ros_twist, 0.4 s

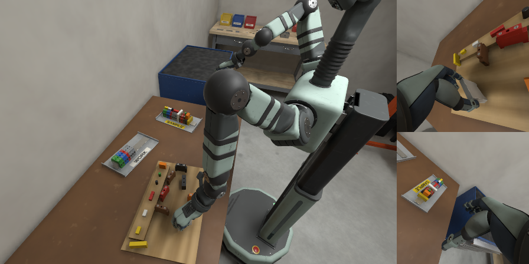R 460 -87 278, 0 0 -100, 100 0 0, 81, tips 13 -10 103, 18 89 104, 3 89 105, -11 90 102. L 233 523 59, -2 0 -100, -47 -88 1, 35, tips 12 -5 105, 12 -69 105, 5 -36 62, -8 -34 55. Base. Camera 72 726 718, 40 -62 -68, -82 -58 5

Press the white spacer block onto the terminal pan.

right_twist: {linear: {x: 0.000, y: 0.000, z: 0.000}, angular: {x: 0.00, y: 0.00, z: 0.00}}
right_gripper: {position: 0.081}
right_thumb: {thumb_x: 0.000, thumb_y: 0.000, thumb_z: 0.000}
right_index: {index_x: 0.000, index_y: 0.000, index_z: 0.000}
right_middle: {middle_x: 0.000, middle_y: 0.000, middle_z: 0.000}
right_ring: {ring_x: 0.000, ring_y: 0.000, ring_z: 0.000}
left_twist: {linear: {x: 0.002, y: -0.001, z: 0.016}, angular: {x: 0.00, y: 0.00, z: 0.00}}
left_gripper: {position: 0.018}
left_thumb: {thumb_x: 0.002, thumb_y: -0.033, thumb_z: -0.004}
left_index: {index_x: 0.004, index_y: 0.030, index_z: -0.006}
left_middle: {middle_x: 0.000, middle_y: 0.000, middle_z: -0.009}
left_ring: {ring_x: 0.000, ring_y: 0.000, ring_z: -0.008}
cmd_vel: {linear: {x: 0.000, y: 0.000}, angular: {z: 0.000}}
